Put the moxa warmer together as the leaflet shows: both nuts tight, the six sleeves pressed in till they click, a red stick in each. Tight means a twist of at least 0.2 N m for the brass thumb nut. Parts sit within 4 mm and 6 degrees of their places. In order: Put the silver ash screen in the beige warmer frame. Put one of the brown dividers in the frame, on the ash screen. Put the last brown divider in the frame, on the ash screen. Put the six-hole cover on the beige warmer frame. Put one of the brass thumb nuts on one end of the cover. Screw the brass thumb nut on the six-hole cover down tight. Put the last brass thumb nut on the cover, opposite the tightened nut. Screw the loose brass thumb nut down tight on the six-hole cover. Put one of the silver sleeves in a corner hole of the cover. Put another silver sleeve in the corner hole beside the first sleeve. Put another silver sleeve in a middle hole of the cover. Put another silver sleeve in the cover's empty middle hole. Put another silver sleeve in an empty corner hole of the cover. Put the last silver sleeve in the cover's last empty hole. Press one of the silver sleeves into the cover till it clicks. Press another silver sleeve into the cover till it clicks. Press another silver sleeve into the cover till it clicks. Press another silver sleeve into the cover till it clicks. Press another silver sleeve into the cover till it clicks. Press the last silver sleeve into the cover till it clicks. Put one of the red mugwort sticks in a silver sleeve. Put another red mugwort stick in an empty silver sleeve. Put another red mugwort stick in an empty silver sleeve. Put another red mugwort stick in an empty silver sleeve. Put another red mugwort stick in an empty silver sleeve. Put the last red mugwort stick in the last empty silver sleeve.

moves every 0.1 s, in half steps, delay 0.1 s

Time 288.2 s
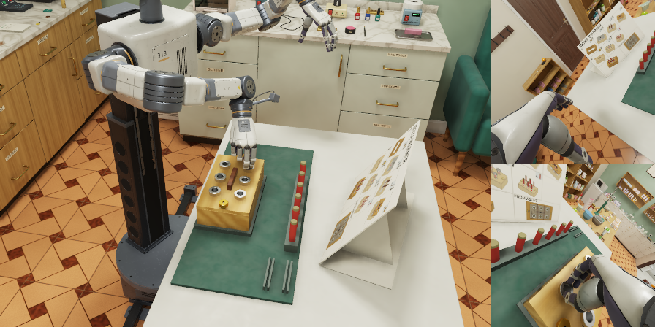C536 R504711541500600500511500401013t517533625i521561626m504561625r490540566l478539559e451635507 L563657645500600500422500562096t515512623i521394624m504394625r487393622l472396602e522659722

R499540502
R499542502
Rt500503499m501503502
R499540502504498505500t499504499
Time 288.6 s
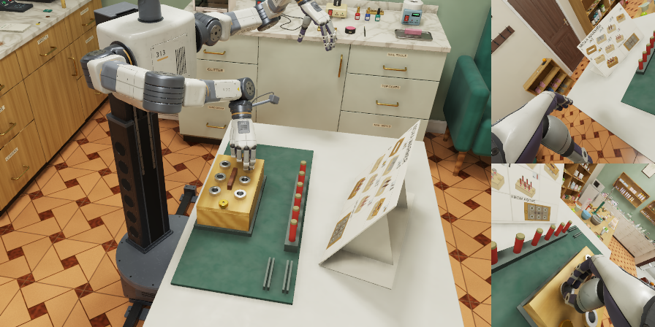C536 R504711541502600498509498400014t516531625i520560625m504560624r490540566l478539559e452636508 L562656646500600500422500563096t515512623i521394624m504394625r487393622l472396602e522659722

Rm501504502
R499536502
R499516502
R498494496
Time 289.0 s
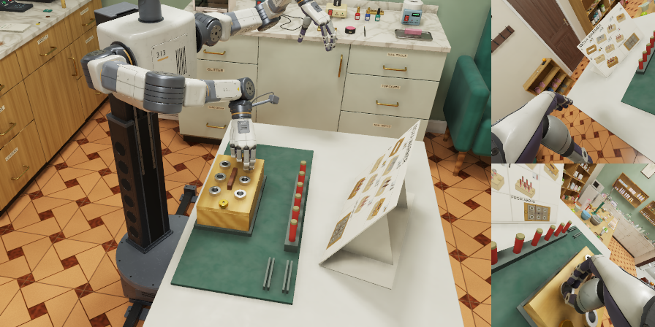C536 R504711541502600498509498400014t516532624i521561625m505560625r490540566l478539559e452636508 L562656646500600500422500562096t515512623i521394624m504394625r487393622l472396602e522659722

R495486468m499500500
R488484439
R483494426e447484464
R483504428e449494465
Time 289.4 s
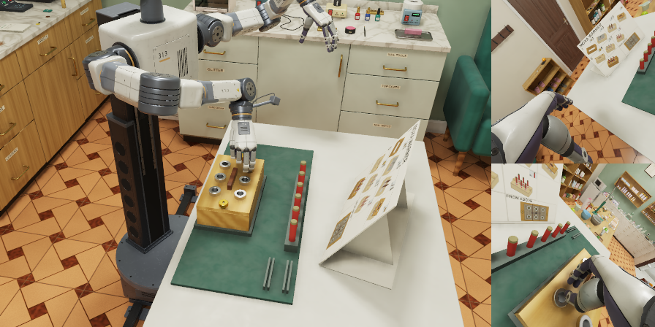C536 R503709533500600500510500401011t515535624i521561625m504561625r490540566l478539559e443634502 L563657645500600500422500562096t515512623i521394624m504394625r487393622l472396602e522659722

R491516456e472504481
R498528484e494514494
R503532499
R499540502m500500501
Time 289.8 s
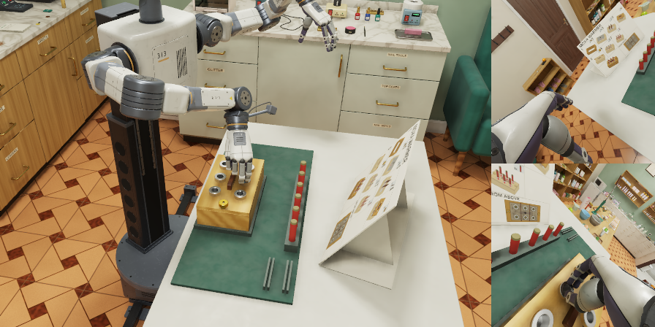C536 R501711525501600500510500401011t514535624i520560625m504561625r490540566l478539559e440635499 L562656646500600500422500563096t515512623i521394624m504394625r487393622l472396602e522659722

R500542500
hold
Rm501500501
hold
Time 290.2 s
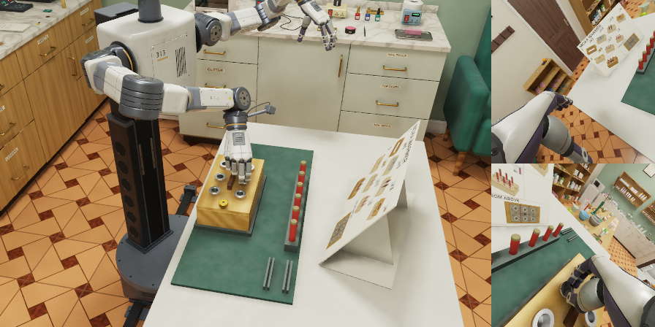C536 R501711525502600499510499401011t514535623i520561625m504561625r490540566l478539559e440635499 L562656646500600500422500563096t515512623i521394624m504394625r487393622l472396602e522659722

R500538500
R501516498
R501494496
R497486469m499501500
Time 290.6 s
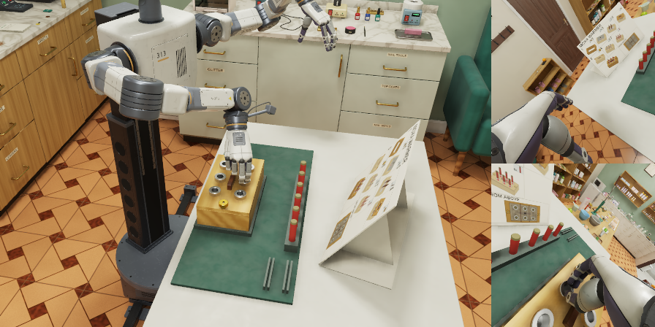C536 R501711524500600500510500401011t515535624i520561625m505560626r490540566l478539559e439635499 L563657646500600500422500562096t515512623i521394624m504394625r487393622l472396602e522659722

R489484442e455486477
R481492427e447490474
R484504431e452498478
R491520456
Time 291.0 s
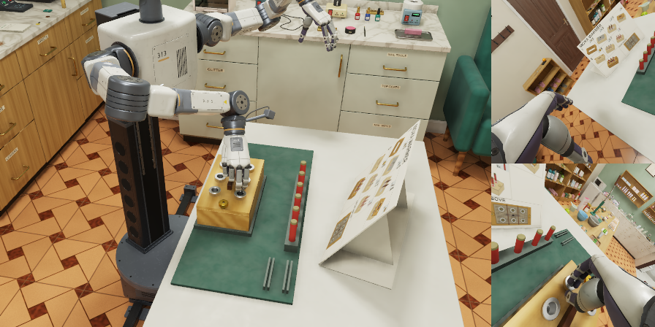C536 R498709511500600500510500401011t515535624i521561625m504561625r490540566l478539559e429633494 L562656646500600500422500563096t515512623i521394624m504394625r487393622l472396602e522659722

R501526484
R501532498
R499540502t501501500i500502501
R499542502m501500501
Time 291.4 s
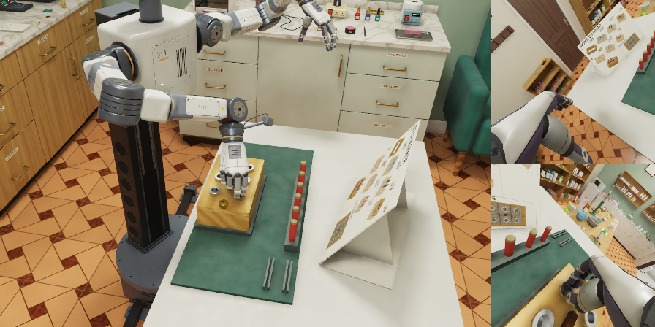C536 R498711509502600499510499401010t514535623i520560625m504561625r490540566l478539559e428635493 L562656646500600499422500562096t515512623i521394624m504394625r487393622l472396602e522659722

Ri500501500
Rm501498501
hold
R499538497m500498501
R499516497
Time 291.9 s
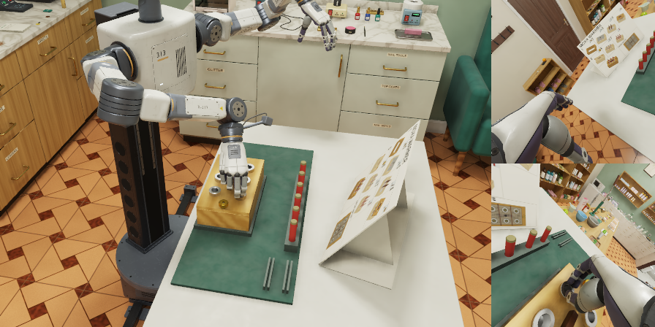C536 R498711509502600499510499401010t514535623i520561625m504561625r490540566l478539559e428635493 L562656646500600500422500563096t515512623i521394624m504394625r487393622l472396602e522659722

R494496501
R464486507m499501500e476486493
R431484516m499503500e454482486
R413492521m499502500e445486485
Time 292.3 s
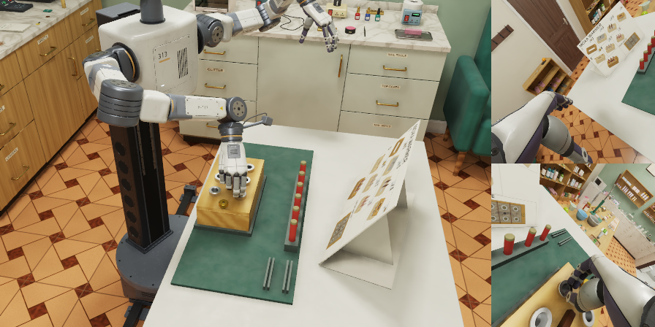C536 R493710509500600500510500401010t515536624i520561625m504560625r490540566l478539559e423633492 L563657645500600500422500562096t515512623i521394624m504394625r487393622l472396602e522659722

R418504517
R453518509m500499500
R487528501
R500534500
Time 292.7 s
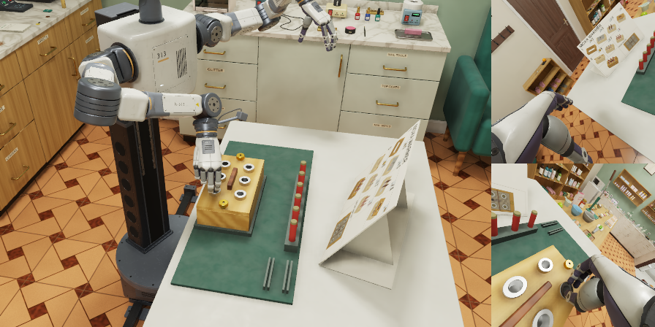C536 R479711512501600500510499401010t515535624i520561625m503560625r490540566l478539559e416633490 L562656645500600500422500562096t515512623i521394624m504394625r487393622l472396602e522659722

R500542500
R500542500
R504504493502500501500
R504504493502500501500
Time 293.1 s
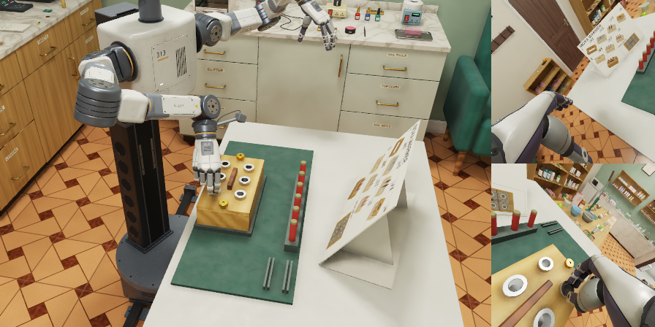C536 R479711512502600499510498401010t515536623i520562625m504561625r490540566l478539559e416634489 L562656647500600499422501562096t515512623i521394624m504394625r487393622l472396602e522659722

hold
hold
hold
R500506500t500499500
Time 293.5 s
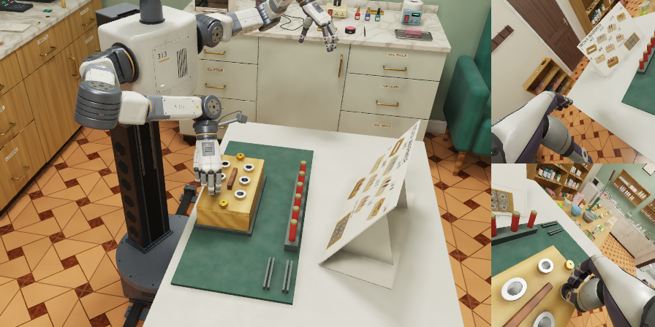C536 R480711512502600499510499401010t515536624i520562625m504560625r490540566l478539559e416634489 L562656646500600500422500562096t515512623i521394624m504394625r487393622l472396602e522659722

R499512502501500503500
R499520504502500504500
R499530504
R498538503
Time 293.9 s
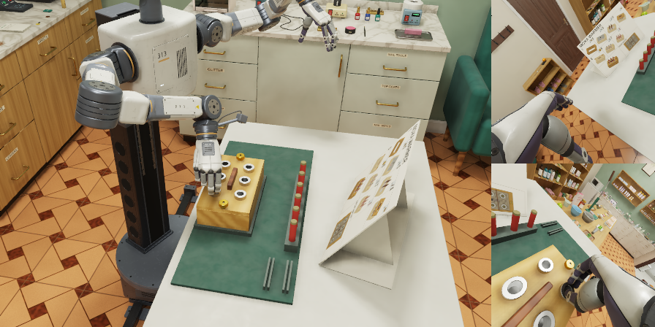C536 R480711512501600499510498400010t515537623i520562625m504561625r490540566l478539559e416635489 L562656646500600500422500562096t515512623i521394624m504394625r487393622l472396602e522659722

R498540503
R497540501504500505500
Rt500498501i500499500
R504504493500500500500
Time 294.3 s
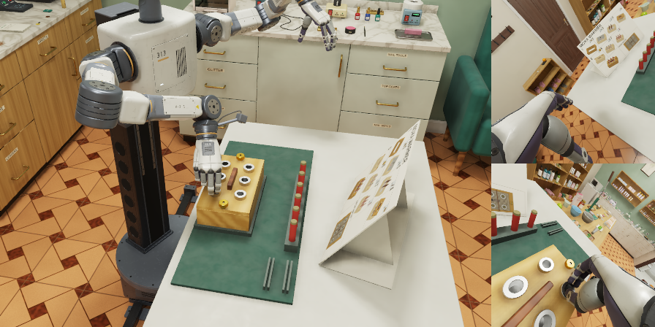C536 R480711512501600498510498401010t515538622i520563625m503562624r490540566l478539559e416635489 L562656646500600500422500562096t515512623i521394624m504394625r487393622l472396602e522659722

hold
hold
Rm500502500
hold
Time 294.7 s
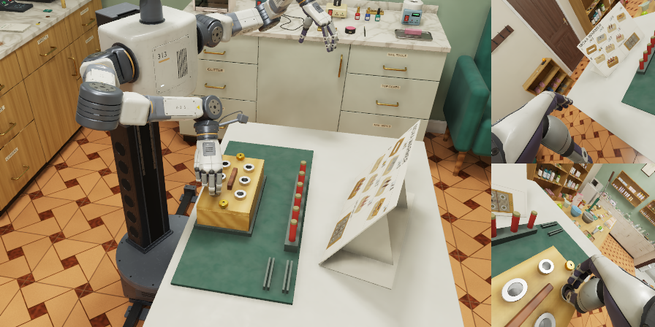C536 R481711511502600498510498401010t514536623i520562625m504560625r490540566l478539559e416635489 L563657645500600500422500563096t515512623i521394624m504394625r487393622l472396602e522659722

R500502500502500501500
R501494498503500502500
R503488509505500503500
R507488543
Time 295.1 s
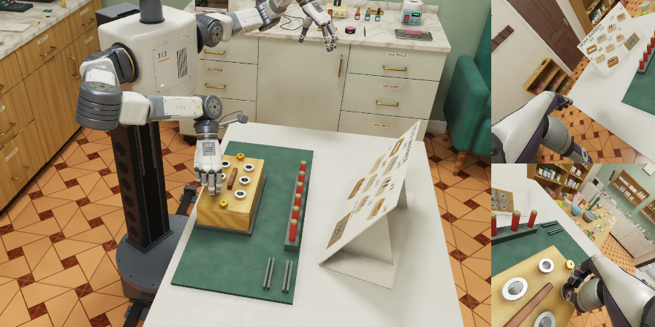C536 R480711512501600500510500400011t515536623i520562625m504562625r490540566l478539559e416634489 L563657645500600500422500562096t515512623i521394624m504394625r487393622l472396602e522659722

R511494570
R514502579e571500524
R510512567e564502524
R504522537e543508519
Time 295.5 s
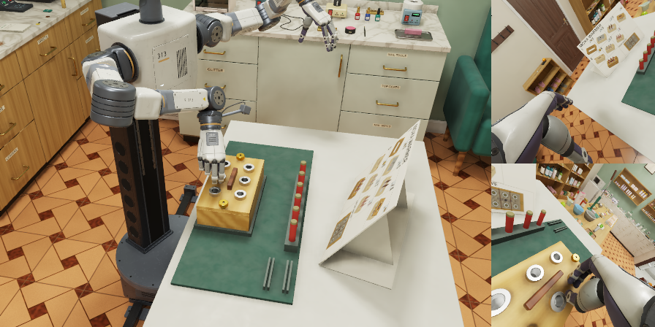C536 R483710526500600500510500401011t515536623i520562625m504562625r490540566l478539559e429634494 L563656646500600500422500562096t515512623i521394624m504394625r487393622l472396602e522659722

R500528507e517514507
R498534499502500501500e509520501
R498540499i500499500m500499501
R500540500i500499500
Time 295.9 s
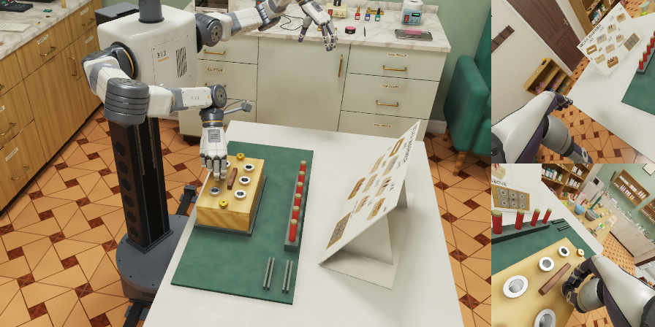C536 R483711529501600499510499400011t515537623i520564626m504562624r490540566l478539559e431635495 L562656646500600500422500563096t515512623i521394624m504394625r487393622l472396602e522659722

R498540499i500499500
hold
hold
R498518499
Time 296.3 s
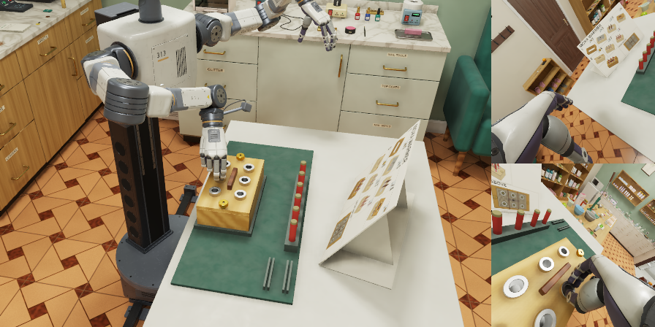C536 R483711529502600499510499400011t514537622i520564626m503562624r490540566l478539559e431635495 L562656646500600500422500563096t515512623i521394624m504394625r487393622l472396602e522659722

R499498504
R506490531
R512488561m500499500
R514492579e569488541
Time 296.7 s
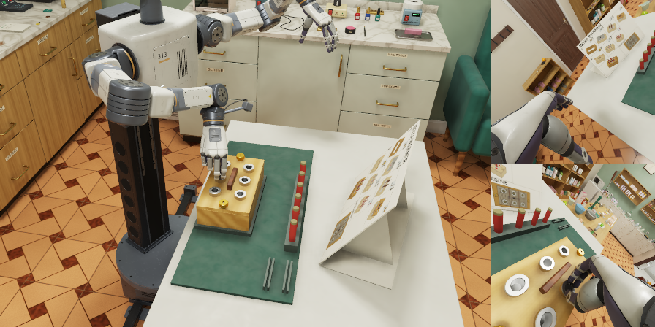C536 R484710532500600500510500400013t515536623i520566626m504561625r490540566l478539559e436635497 L563657645500600500422500563096t515512623i521394624m504394625r487393622l472396602e522659722

R513504574e569476548
R510518543e548488537
R504528512e522506515
R498532499
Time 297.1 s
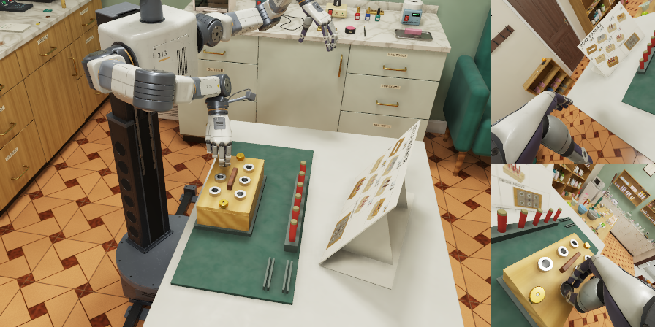C536 R486711545500600499510499400011t515536623i520563626m504561625r490540566l478539559e447632505 L563657646500600500422500562096t515512623i521394624m504394625r487393622l472396602e522659722

R498540499
R498542499
hold
hold
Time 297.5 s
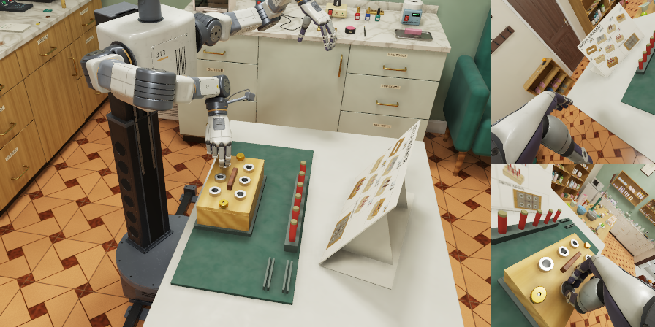C536 R486711545502600498509498400012t515535623i520563625m504561625r490540566l478539559e447632505 L562656646500600500422500562096t515512623i521394624m504394625r487393622l472396602e522659722

hold
R499512497
R502486494
R517470475502494504500t500499500i499501500m500501500
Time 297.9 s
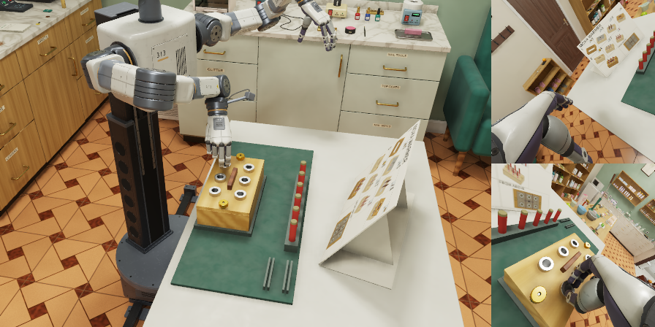C536 R486711545501600500510499400011t515536623i520563626m504561625r490540566l478539559e446632504 L562657646500600500422500562096t515512623i521394624m504394625r487393622l472396602e522659722

R530464455502486501500t500493500i500505500m500506500
R545476436500476500500t500491501i502505500m501507500e453476476
R555490421500468500500t500492501i503504500m502506500
R561498416500464500500t500495501i503502500
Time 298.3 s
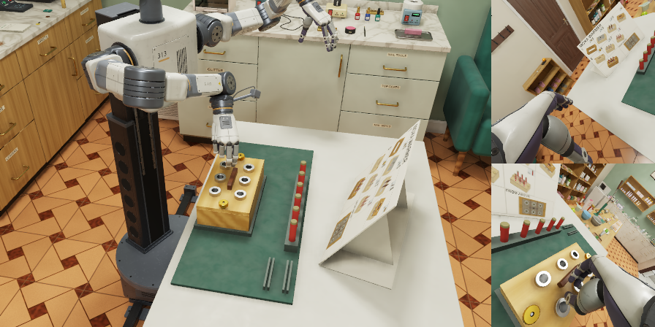C536 R494705534499600500523500403023t515529624i521567626m504567625r490540566l478539559e437628499 L562656646500600500422500562096t515512623i521394624m504394625r487393622l472396602e522659722

R559500419501462498500m502501500
R553500425499462497500t500498500e458504479
R548500429499462497500e465504484
R549500431498462499500
